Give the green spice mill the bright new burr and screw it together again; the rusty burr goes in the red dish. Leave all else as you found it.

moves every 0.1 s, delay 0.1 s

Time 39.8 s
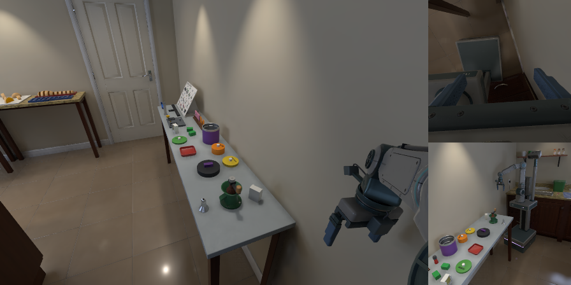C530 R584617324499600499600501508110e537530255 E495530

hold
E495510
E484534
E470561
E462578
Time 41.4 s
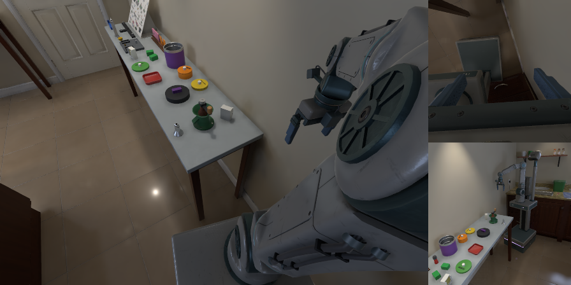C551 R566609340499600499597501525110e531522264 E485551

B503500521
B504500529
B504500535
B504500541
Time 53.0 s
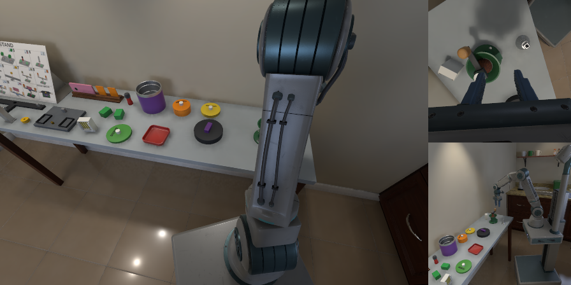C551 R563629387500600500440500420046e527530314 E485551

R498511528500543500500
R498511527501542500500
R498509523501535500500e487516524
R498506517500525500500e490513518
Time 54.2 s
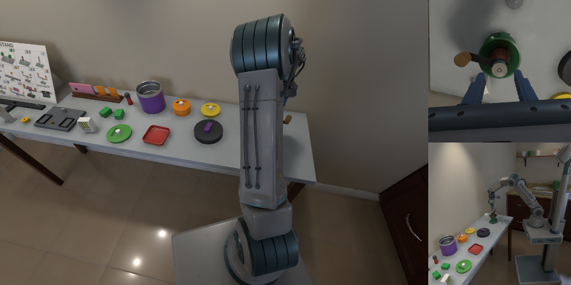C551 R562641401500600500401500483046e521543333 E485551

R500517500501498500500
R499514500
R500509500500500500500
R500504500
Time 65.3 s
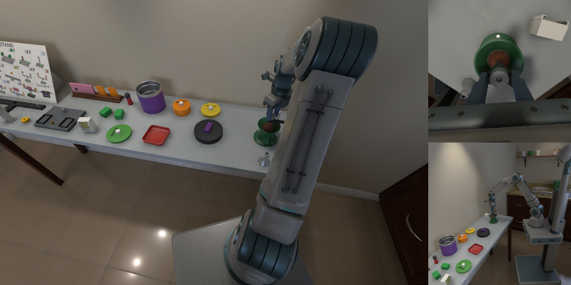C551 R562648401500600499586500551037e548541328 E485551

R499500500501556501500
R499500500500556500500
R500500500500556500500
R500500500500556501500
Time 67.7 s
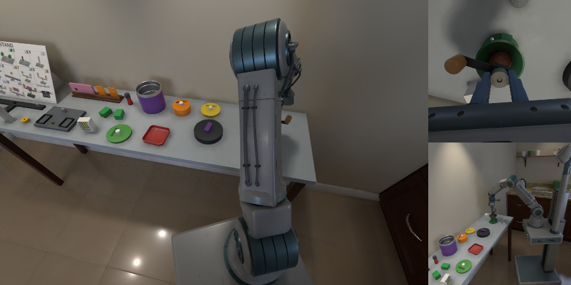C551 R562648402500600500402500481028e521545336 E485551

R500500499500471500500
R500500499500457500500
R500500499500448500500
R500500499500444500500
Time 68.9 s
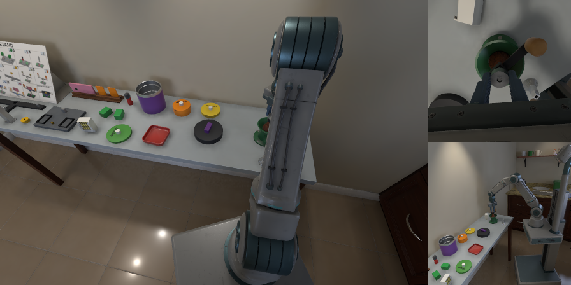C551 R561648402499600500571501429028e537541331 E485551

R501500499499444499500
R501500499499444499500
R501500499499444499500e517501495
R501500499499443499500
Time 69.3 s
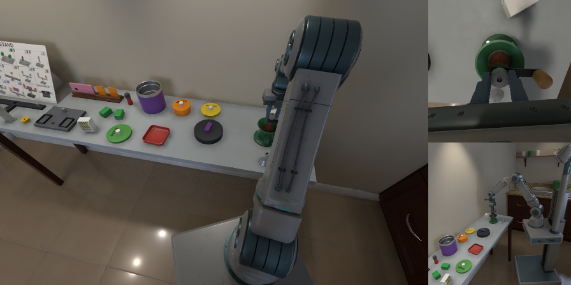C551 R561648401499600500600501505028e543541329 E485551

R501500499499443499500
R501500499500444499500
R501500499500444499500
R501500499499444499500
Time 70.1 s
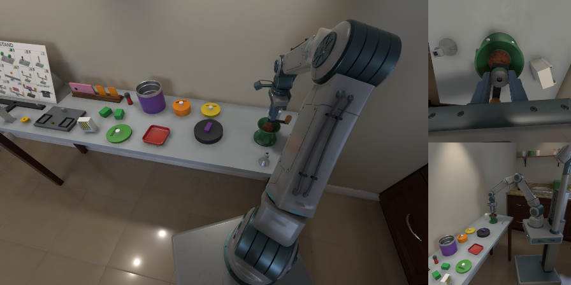C551 R561648401500600500493500600030e556543326 E485551

R500500500500492500500
hold
R500499500500503499500
R501500500500515500500
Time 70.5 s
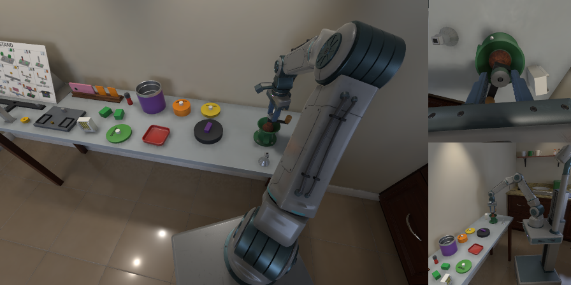C551 R561648401500600500481500598037e558543326 E485551

R500500500501529500500
R499500500501543500500
R499499500501552500500
R500500501501556501500
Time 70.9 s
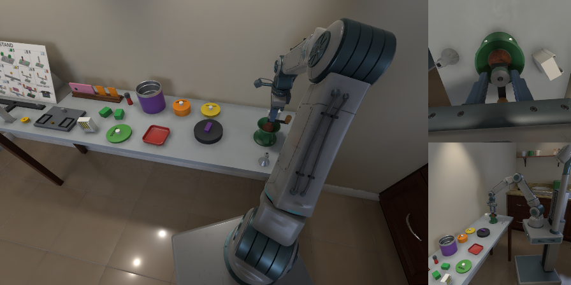C551 R561648401500600500530500596037e554542326 E485551

R500500500501556501500
R500500500500556501500
R499499500500556501500
R500500500500556500500
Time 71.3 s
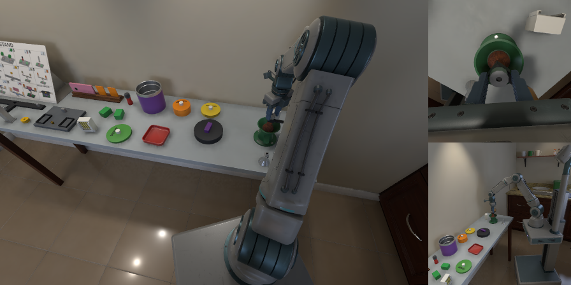C551 R561648401500600500591500542037e548541328 E485551

R500500500501556500500
R499500500501556501500
R500500500501557501500
R500500500500557501500
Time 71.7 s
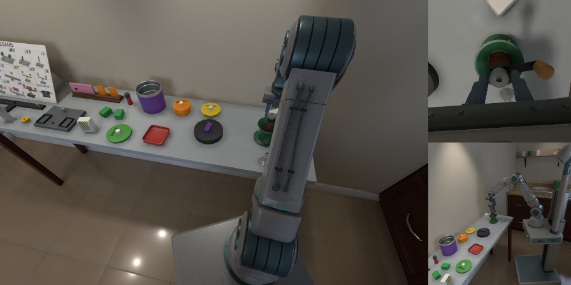C551 R561648401500600500592500461037e541541329 E485551

R499500500500556501500
R499500500500556500500e489501503
R500500499500556500500
R500500500500556501500
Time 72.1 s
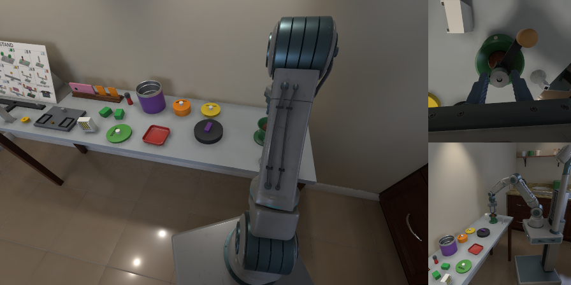C551 R561648401500600500532500405037e535541331 E485551

R500500500501556501500
R500500500501556500500
R500500500500556500500
R499500500500556501500
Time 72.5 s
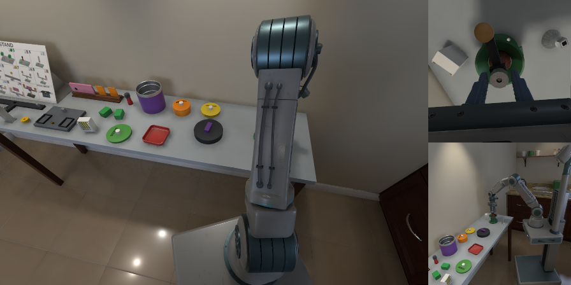C551 R561648401500600500452500413037e529542333 E485551

R500500500500555501500
R500500499500548500500
R500500500500537500500
R500500500500521500500
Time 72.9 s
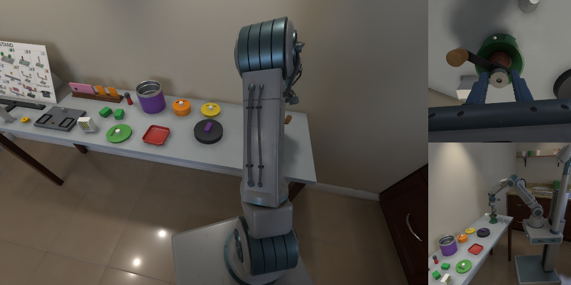C551 R561648401500600500405500469037e523544335 E485551

hold
R500500500500501500500
R500500500500500500463
hold
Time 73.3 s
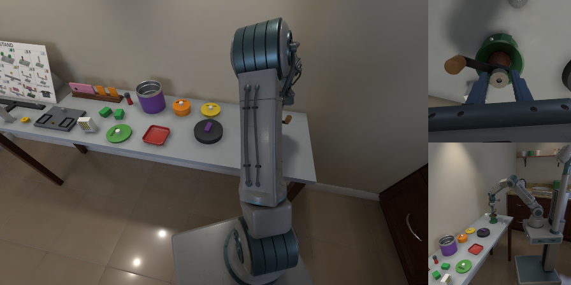C551 R561648401500600500402500481037e521545336 E485551

hold
hold
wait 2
R500500500500490500500
R500500500500478500500
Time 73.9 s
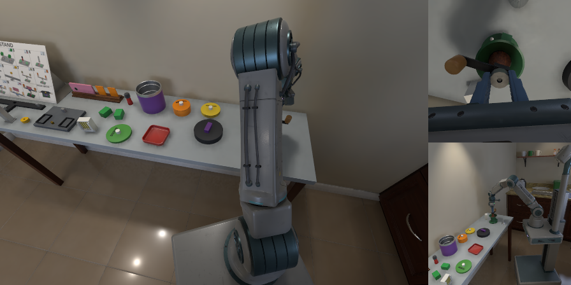C551 R562648401500600500402500480028e521545336 E485551

R500500500500463500500
R500500500500451499500
R500500500500445499500
R500500500500444499500
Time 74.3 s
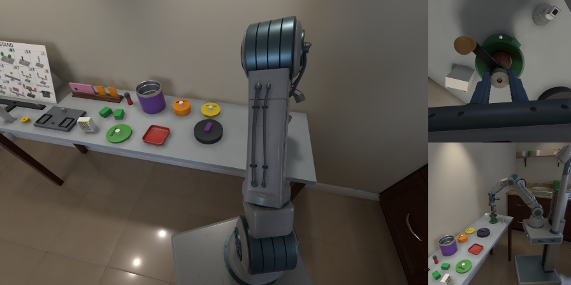C551 R562648401500600500431500428028e525543334 E485551

R500500500500444499500
R500500500500444500500
R500499499500444500500
R500499499500443499500
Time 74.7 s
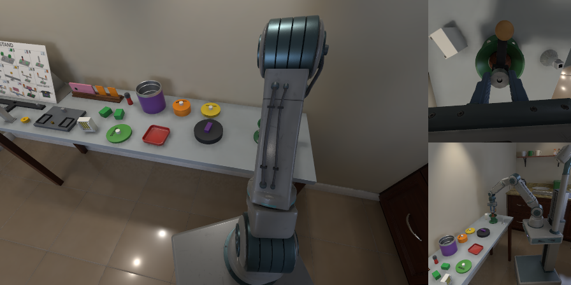C551 R562648402500600500507500400028e532542332 E485551

R500499499499443499500
R500499499499444500500
R500500499499444500500
R500500499499444499500
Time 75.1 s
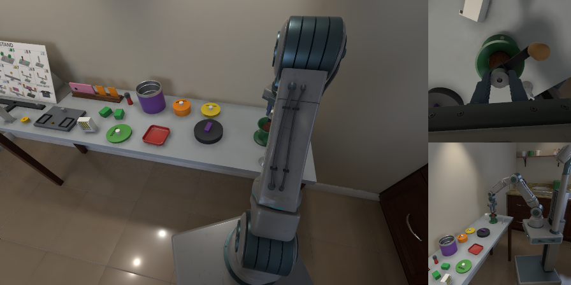C551 R561648402499600500579501438028e538541330 E485551

R501500499499444499500
R501500499499444499500
R501500499499444499500
R501500499499444499500e517501496
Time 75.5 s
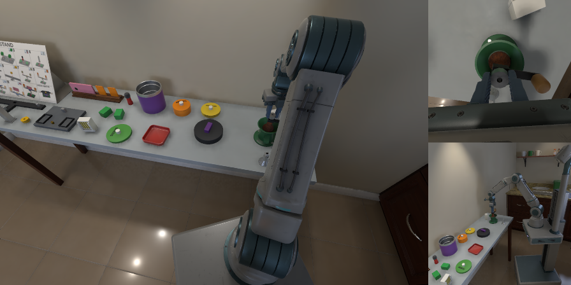C551 R561648402499600500599501517028e544541329 E485551

R501500499499443499500
R501499499500443499500
R502499499500444499500
R502499499499444499500
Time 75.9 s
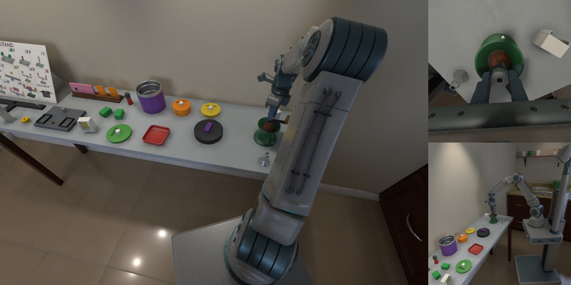C551 R561648401500600500553500585028e551542327 E485551

R502498499499444499500
R501498499499446499500
R501498499499457499500
R501497499499471499500
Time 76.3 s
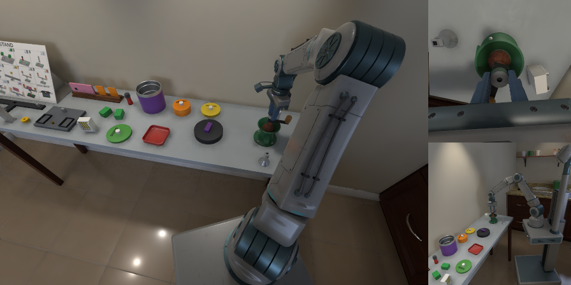C551 R561648401500600500476500597027e557543325 E485551

R501498499500486500500
R501500499500495500500
hold
hold
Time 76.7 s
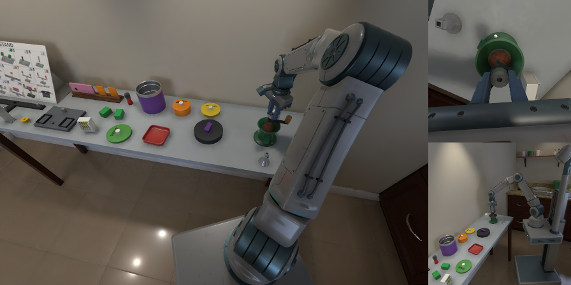C551 R561647401500600500457500590027e559543325 E485551

R498488500
R492477502
R475477508500502500500
R459487514500504500500
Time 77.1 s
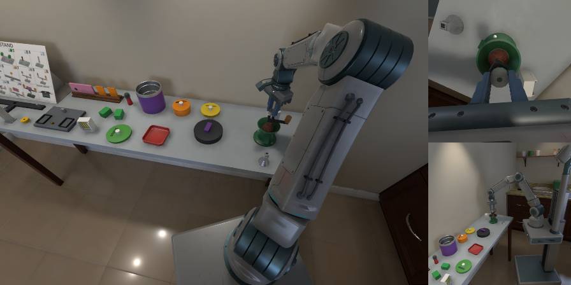C551 R559641402500600500457500590027e558542324 E485551

R450497518500504500500
R450505517500504500500
R457519515500505500500
R466534512500505501500
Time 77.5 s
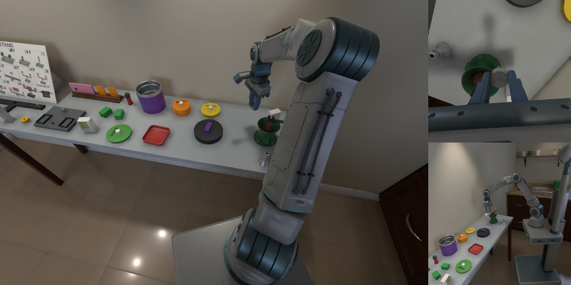C551 R539641409501600500463501593027e550543329 E485551

R479545508501505501500
R491550504501504500500
R497552501501504500500
R500552501500504500500
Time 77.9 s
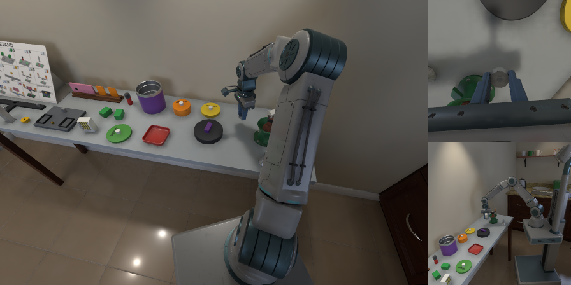C551 R531660412501600500469500595027e546550339 E485551

R500546500500503500500
R501538500500502500500
R500526500
R500517500
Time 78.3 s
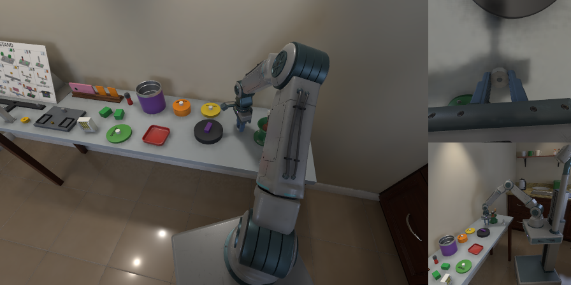C551 R531679412500600499474501596027e546560347 E485551

R500509500
R500505500501500500519
hold
hold
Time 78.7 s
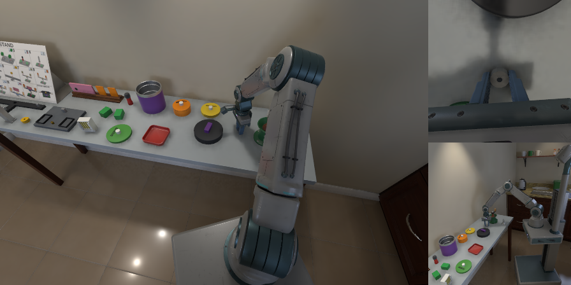C551 R531683412500600500474500596044e546562350 E485551

hold
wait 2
R500485500499501500500
R500469499500503500500
R500456499500505500500
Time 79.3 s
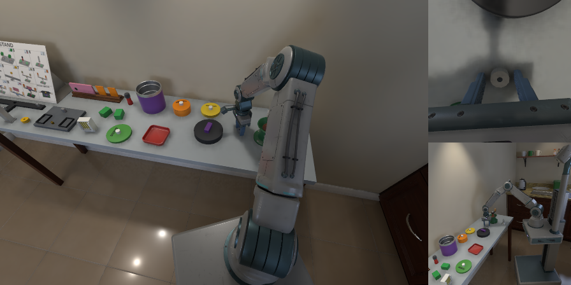C551 R531681412500600500474501597046e546561348 E485551

R500450499500508500500e501476479
R500447500500509500500
R502447499500510500500
R508449496500511500500
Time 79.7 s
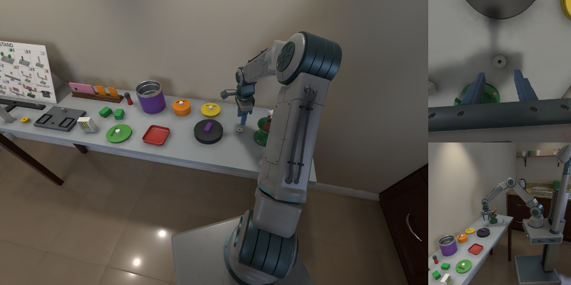C551 R531660412501600500484500599046e546551340 E485551

R517454493500511501500
R531465489500512501500
R543478486499512500500
R548491483499512500500
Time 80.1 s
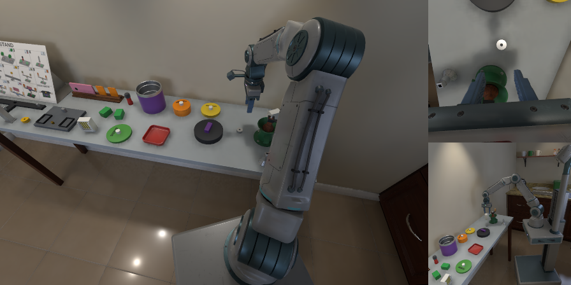C551 R538641409500600501501499600046e546542330 E485551

R548499483500511500500
R540504486500508500500
R529507490500505500500
R515505495
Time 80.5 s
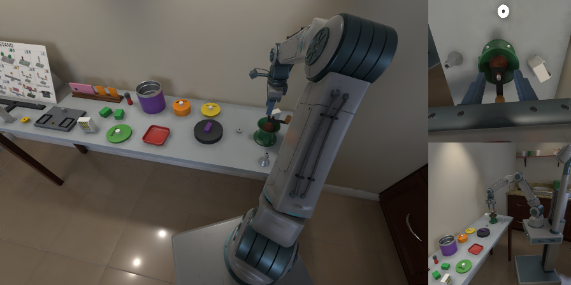C551 R557639403500600500516500599046e552540324 E485551

hold
R500500500
hold
R500502500
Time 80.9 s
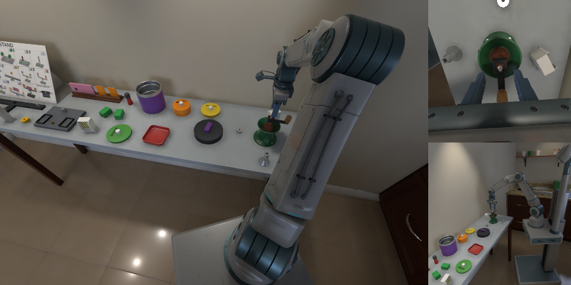C551 R562640401500600500518500598046e553540323 E485551

R499510501
R498519502
R499521502
R499519501500499499500
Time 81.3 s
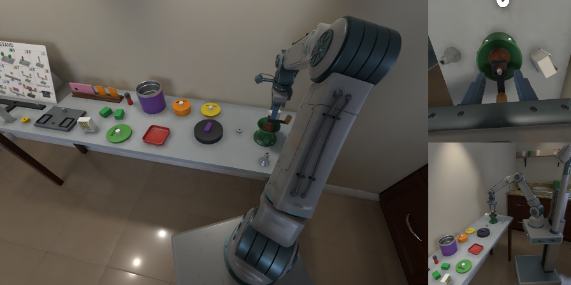C551 R561645402500600500518500598046e554541325 E485551

R500515500
R500512500500500500500
R500508500
R500504500
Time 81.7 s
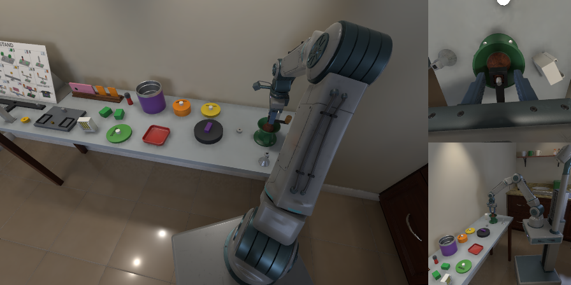C551 R561652402501600500518500598046e555544328 E485551

hold
hold
R500500500500500500460
R500500500500500500460
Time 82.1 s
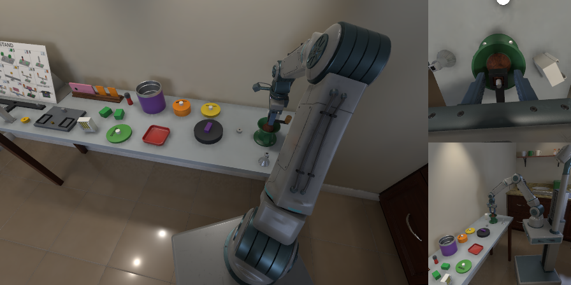C551 R561653402500600500518500598046e555544328 E485551

R500500500500500500460
R500500501500500500490
R500500501500500500490
R500500500500500500490
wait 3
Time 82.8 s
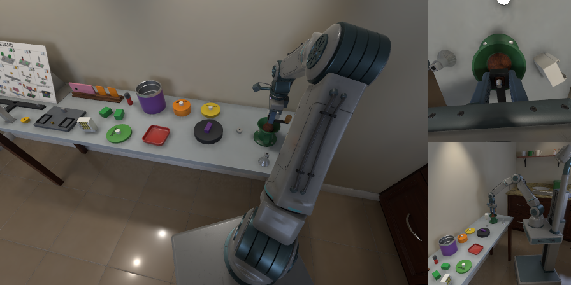C551 R561653402500600500518500598028e555544329 E485551

hold
R500488500
R499475500
R493469497
R484472493
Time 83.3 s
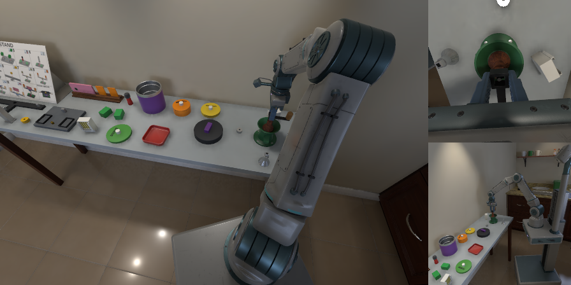C551 R561646402500600500518500598028e554542327 E485551

R468481488
R456490484500501500500
R451499481
R452506481
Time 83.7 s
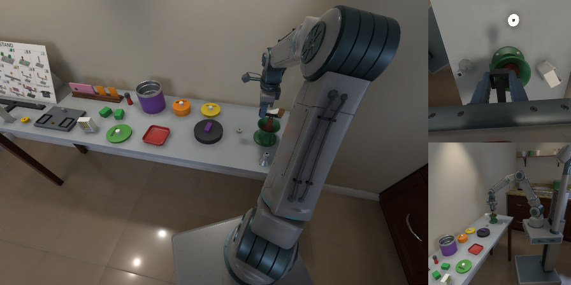C551 R546639396501600500519500598028e547536320 E485551

R457519483
R464532487
R477543492
R489549497
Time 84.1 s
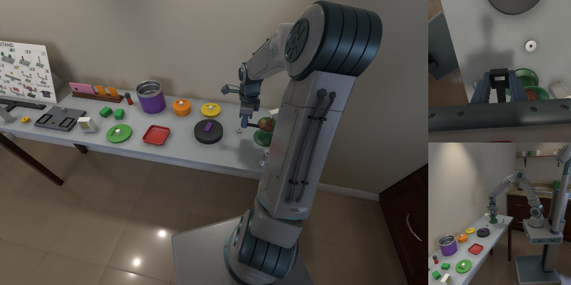C551 R529649389501600500519500598028e540535320 E485551

R496552499
R499552500
R500546501501501500500
R500538500
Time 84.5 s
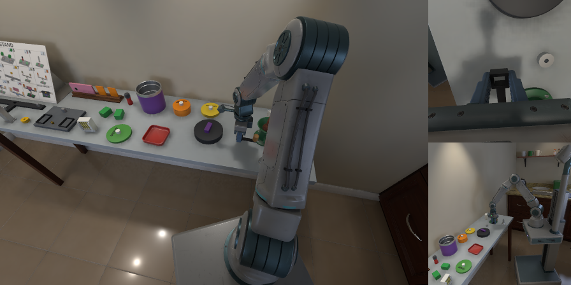C551 R527671389500600499519501598028e540543332 E485551

R500527500500500500500
R500517500
R501509500
R501504500500500500518
